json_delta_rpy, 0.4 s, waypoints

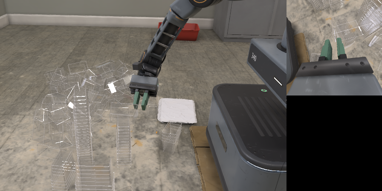R 503 -151 198, 19 80 -57, 98 -22 1, 17. Camera 491 752 681, 0 -90 -44, -100 -1 2

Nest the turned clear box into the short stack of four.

{"arm": {"position": {"x": 3.1, "y": 13.2, "z": -14.7}, "rotation": {"roll": -0.4, "pitch": 0.1, "yaw": 0.0}}}
